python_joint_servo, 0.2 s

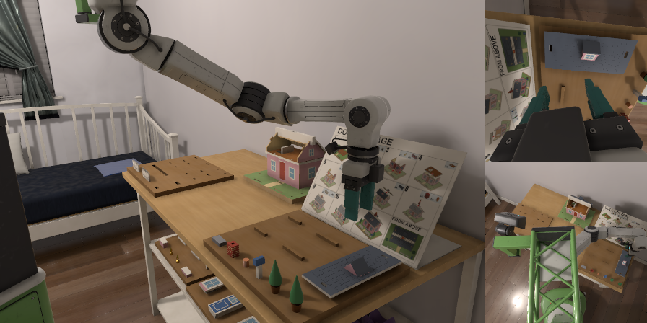R joints 37 55 69 69 -51 -94 6, 482 -538 949, 0 0 -100, -97 22 0, 64. Torso joints 574. Base. Camera -332 -711 1314, 82 49 -29, 50 -86 -3
arm.servo_j([0.641, 0.968, 1.205, 1.196, -0.884, -1.638, 0.098])
arm.gripper.move(0.064)
torso.move(0.574)
base.move(0.000, 0.000, 0.000)

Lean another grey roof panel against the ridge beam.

arm.servo_j([0.753, 0.954, 1.215, 1.103, -0.874, -1.565, 0.218])
